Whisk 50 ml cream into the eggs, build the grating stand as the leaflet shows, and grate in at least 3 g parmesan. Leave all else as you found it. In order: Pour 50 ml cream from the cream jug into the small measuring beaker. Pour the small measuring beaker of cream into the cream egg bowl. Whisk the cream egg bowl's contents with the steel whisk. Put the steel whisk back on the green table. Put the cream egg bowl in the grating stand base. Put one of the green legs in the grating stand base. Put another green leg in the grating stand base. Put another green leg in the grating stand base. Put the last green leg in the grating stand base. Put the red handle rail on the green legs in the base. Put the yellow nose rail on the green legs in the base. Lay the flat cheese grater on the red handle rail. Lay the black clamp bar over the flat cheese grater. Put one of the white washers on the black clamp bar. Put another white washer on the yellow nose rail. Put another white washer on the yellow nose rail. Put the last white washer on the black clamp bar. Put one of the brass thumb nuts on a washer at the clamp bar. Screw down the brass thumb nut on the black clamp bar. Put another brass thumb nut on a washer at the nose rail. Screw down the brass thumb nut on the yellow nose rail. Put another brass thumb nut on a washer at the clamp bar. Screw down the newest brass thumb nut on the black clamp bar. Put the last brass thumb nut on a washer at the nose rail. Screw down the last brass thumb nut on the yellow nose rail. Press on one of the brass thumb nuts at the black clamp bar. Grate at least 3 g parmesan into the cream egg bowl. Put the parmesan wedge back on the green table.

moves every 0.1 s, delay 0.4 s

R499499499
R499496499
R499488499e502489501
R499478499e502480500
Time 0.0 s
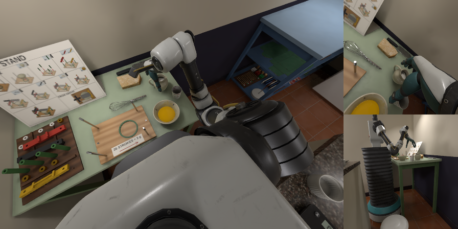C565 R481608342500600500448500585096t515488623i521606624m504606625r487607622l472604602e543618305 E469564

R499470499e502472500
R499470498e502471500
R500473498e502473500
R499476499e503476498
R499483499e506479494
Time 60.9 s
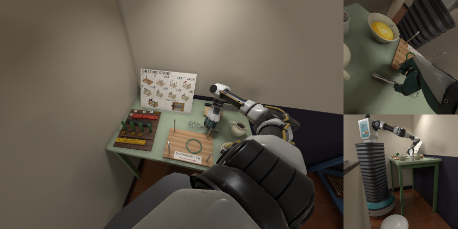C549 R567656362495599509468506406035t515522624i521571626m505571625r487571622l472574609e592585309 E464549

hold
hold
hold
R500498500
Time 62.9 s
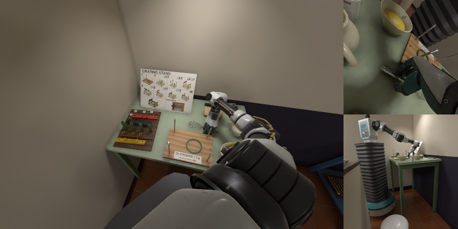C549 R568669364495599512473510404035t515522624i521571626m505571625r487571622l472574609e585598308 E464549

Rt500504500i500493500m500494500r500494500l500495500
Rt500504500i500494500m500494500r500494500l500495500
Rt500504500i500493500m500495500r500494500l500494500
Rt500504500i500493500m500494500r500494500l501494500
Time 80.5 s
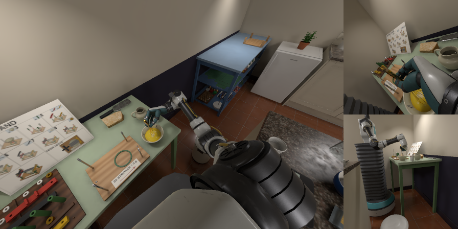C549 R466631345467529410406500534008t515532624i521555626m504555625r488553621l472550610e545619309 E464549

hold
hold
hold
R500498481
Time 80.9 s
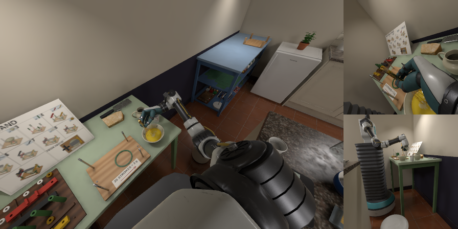C549 R461631345467529410406500534008t514532625i520555626m503555625r488553621l472550610e539619310 E464549

R505498466
R520499468
R533498488
R528498517
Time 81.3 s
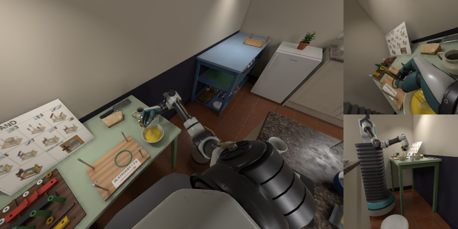C549 R461631344467529410406500534008t514532625i520555627m503555625r488553621l472550610e539620309 E464549

R510499533
R482498528
R464499508
R469499481
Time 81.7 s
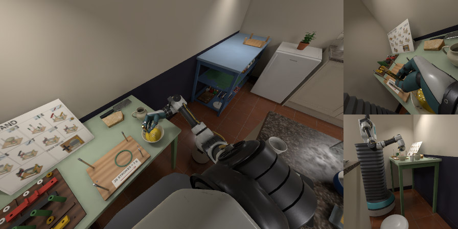C549 R469631337467529410406500535008t514532625i520555626m503555625r488553621l472550610e549622305 E464549

R489498465
R519498470
R535497489
R529499517
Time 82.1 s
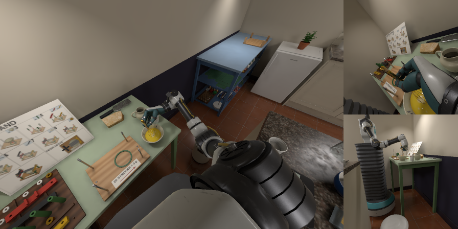C549 R462631343467529410406500534008t514532625i520555627m503555625r488553621l472550610e540620308 E464549

R509499533
R481498528
R464499508
R469499481
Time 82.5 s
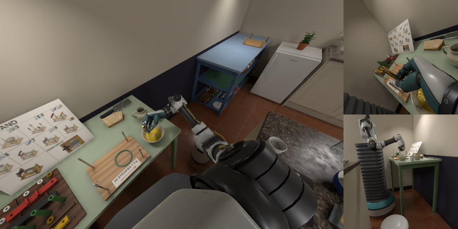C549 R469631337467529410406500534008t514532625i520555626m503555625r488553621l472550610e550622305 E464549

R490498465
R519498469
R535498488t502517495
R529499517
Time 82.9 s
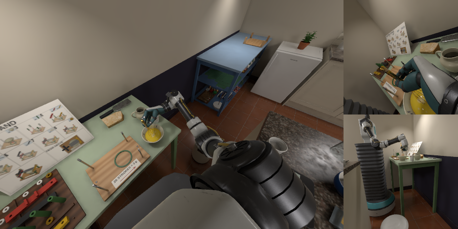C549 R463631344467529410406500534008t514532625i520555626m503555625r488553621l472550610e542619309 E464549

R508499534
R480498528
R464499508
R469499481
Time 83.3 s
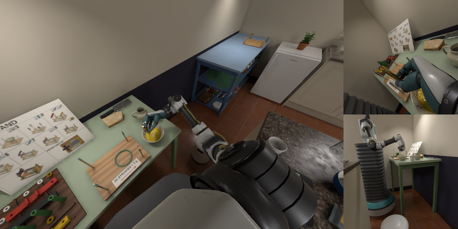C549 R469631337467529410406500534008t515532625i520555626m503555625r488553621l472550610e550622305 E464549

R490498464
R519498469
R535497488
R529499518
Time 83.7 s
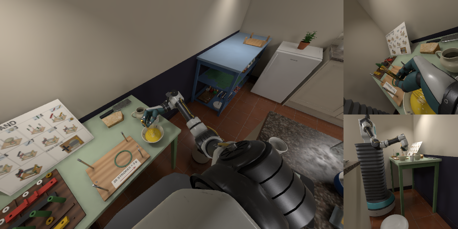C549 R463631344467529410406500534008t515532625i520555627m503555625r488553621l472550610e542619309 E464549

R509499534
R481499528
R464498508
R469499481
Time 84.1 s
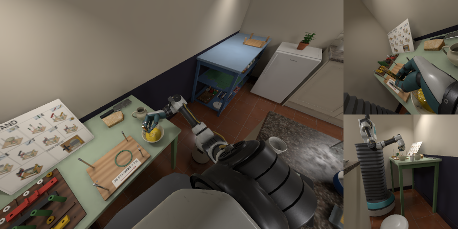C549 R470631338467529410406500535008t515532625i520555627m503555625r488553621l472550610e551620306 E464549

R490498465
R519498470
R535497488
R529499517
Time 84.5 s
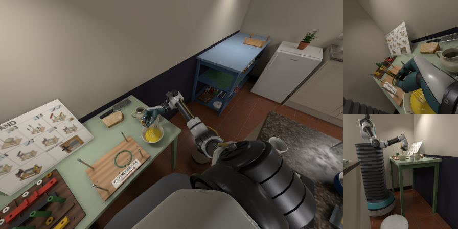C549 R462631343467529410406500534008t515532625i520555627m503555625r488553621l472550610e540620308 E464549

R509499533
R480498528
R464499508
R469499481
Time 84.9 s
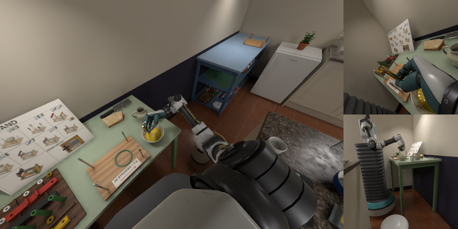C549 R470631339467529410406500535008t515532625i520555627m503555625r488553621l472550610e551620306 E464549

R490498465
R519498470
R535498488
R529499517
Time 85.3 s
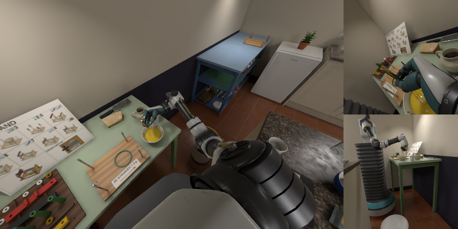C549 R462631343467529410406500534008t515532625i520555627m503555625r488553621l472550610e540620308 E464549

R509499533
R481498528
R464498509
R469499481
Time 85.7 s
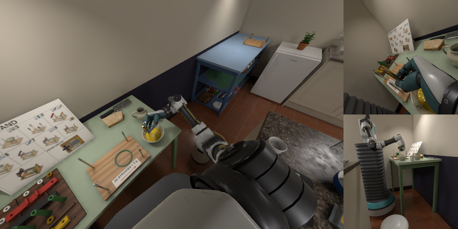C549 R469631337467529410406500534008t515532625i520555627m503555625r488553621l472550610e550622305 E464549

R490498464
R519498469
R535497488
R529499518
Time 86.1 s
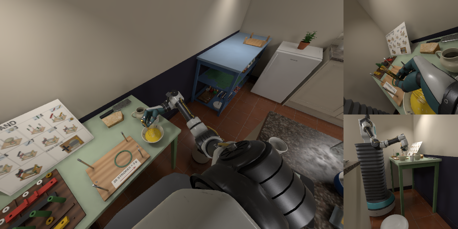C549 R462631343467529410406500534008t515532625i520555627m503555625r488553621l472550610e540620308 E464549

R509499534
R480498528
R464499508
R469499480
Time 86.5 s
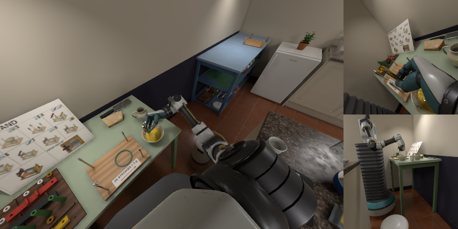C549 R469631337467529410406500534008t515532625i520555627m503555625r488553621l472550610e550622305 E464549

R490498465
R519498469
R535498488
R529499517
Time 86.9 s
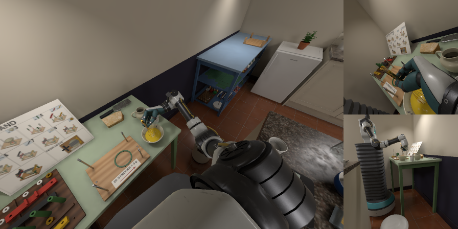C549 R462631343467529410406500534008t515532625i520555627m503555625r488553621l472550610e540620308 E464549

R509499534
R481498528
R464499508
R469499481
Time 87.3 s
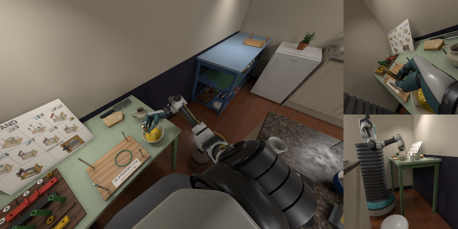C549 R470631338467529410406500535008t515532625i520555627m503555625r488553621l472550610e551621306 E464549

R490498465
R519498470
R535498488
R529499517
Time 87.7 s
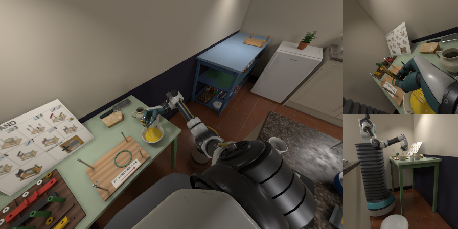C549 R463631344467529410406500534008t515532625i520555627m503555625r488553621l472550610e542619309 E464549

R508499533
R480498528
R464498509
R470499481
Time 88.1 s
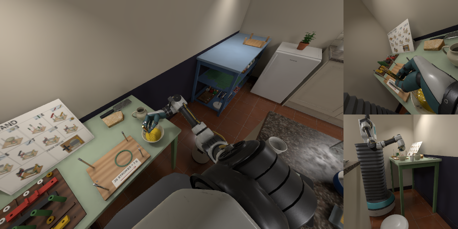C549 R469631337467529410406500534008t515532625i520555627m503555625r488553621l472550610e550622305 E464549

R490498465
R519498469
R535497489
R529499517
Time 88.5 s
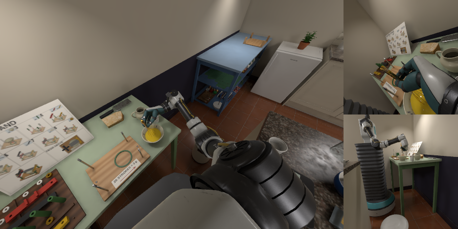C549 R462631343467529410406500534008t515532625i520555627m503555625r488553621l472550610e541620308 E464549

R509499534
R480498528
R464499512
R468499498
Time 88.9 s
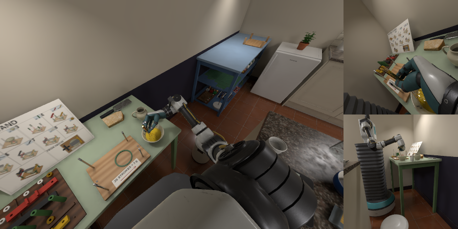C549 R470631339467529410406500535008t515532625i520555627m503555625r488553621l472550610e551620306 E464549

R485498496
hold
hold
hold
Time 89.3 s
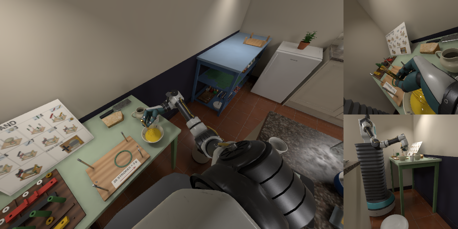C549 R462631345467529410406500534008t515532625i520555627m503555625r488553621l472550610e539619310 E464549

hold
hold
R500499481
R505498466
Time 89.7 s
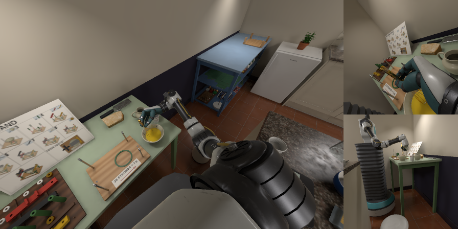C549 R461631345467529410406500534008t515532625i520555627m503555625r488553621l472550610e538619310 E464549

R521499468
R533497488
R528499516
R509499533
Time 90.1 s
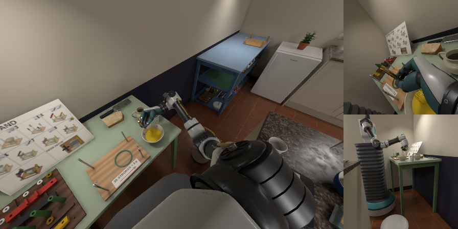C549 R461631341467529410406500534008t515532625i520555627m503555625r488553621l472550610e539620309 E464549

R482498528
R465498509
R470499481
R489498465
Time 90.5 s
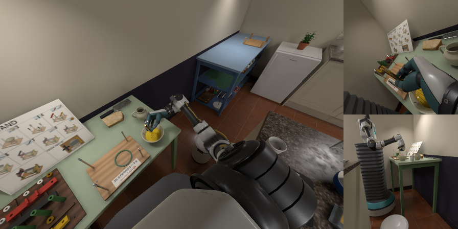C549 R470631342467529410406500535008t515532625i520555627m503555625r488553621l472550610e549619308 E464549

R518498469
R535497488t502518495m501497499r499500500
R530499517
R509499533
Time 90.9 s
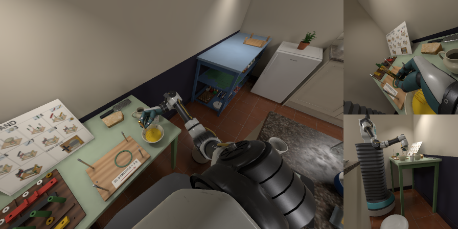C549 R462631339467529410406501534008t515532625i520555627m503555625r488553621l472550610e543622306 E464549

R480499528
R463499508
R469499481
R490498465
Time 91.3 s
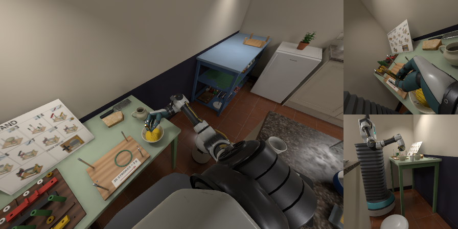C549 R470631342467529410406500535008t515532625i520555627m504556626r487554621l472550610e549619308 E464549

R519498469
R535497488
R529499517
R509499534
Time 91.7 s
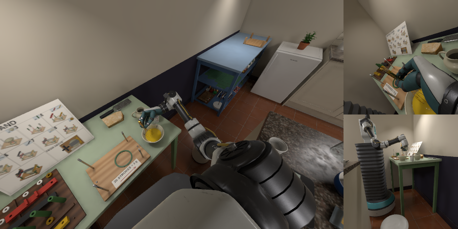C549 R462631339467529410406501534008t515532625i520555627m504556626r487554621l472550610e543622306 E464549

R480499528
R464498508
R469499480
R490498465
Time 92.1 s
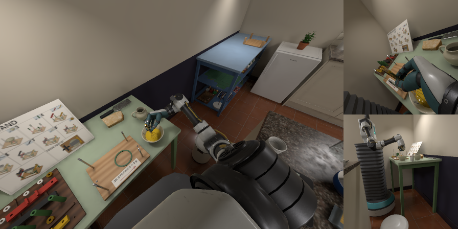C549 R470631340467529410406500535008t515532625i520555627m504556626r487554621l472550610e551620306 E464549

R519498470
R535497489
R529499517
R509499533
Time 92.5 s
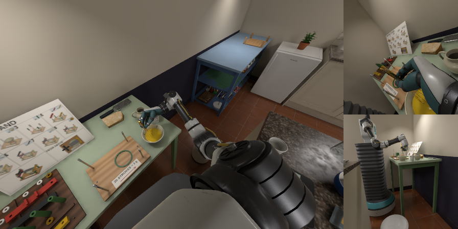C549 R462631341468529410406501534008t515533625i520555627m504556626r487554621l472550610e541620308 E464549

R480498527
R464499508
R469499481
R490498465
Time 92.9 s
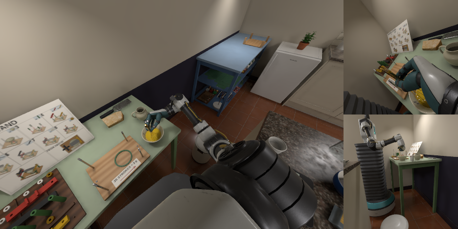C549 R470631342467529410406500535008t515532625i520555627m504556626r487554621l472550610e548619308 E464549

R516498472
R529498491t501517494i500486494m500495497r501499500
R519499509
R499499514
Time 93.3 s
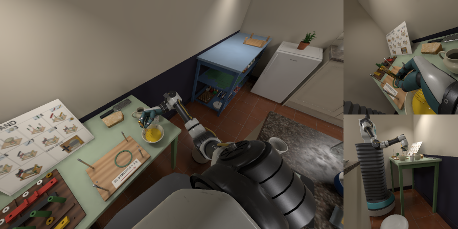C549 R462631339467529410406501534008t515533625i520555627m504556626r487554621l472550610e543622306 E464549

R489498510i499488495m500496498r500498499
hold
R498499499
hold
